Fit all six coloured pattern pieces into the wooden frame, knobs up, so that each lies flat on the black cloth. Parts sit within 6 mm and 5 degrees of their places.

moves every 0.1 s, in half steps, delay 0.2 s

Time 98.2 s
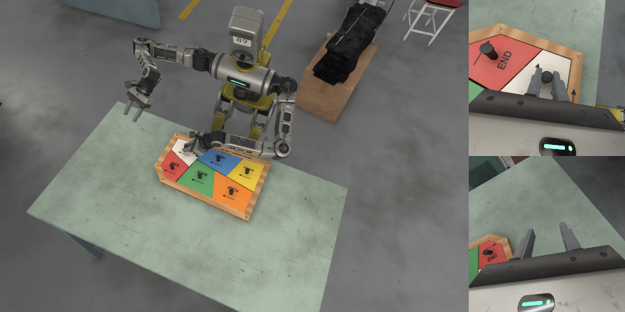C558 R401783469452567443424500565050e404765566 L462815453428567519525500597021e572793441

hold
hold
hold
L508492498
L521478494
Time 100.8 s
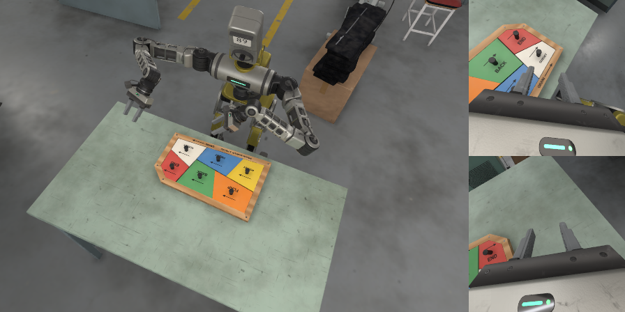C558 R401783469452567443424500565050e404765566 L495782460426567500500500600050e598776439

done
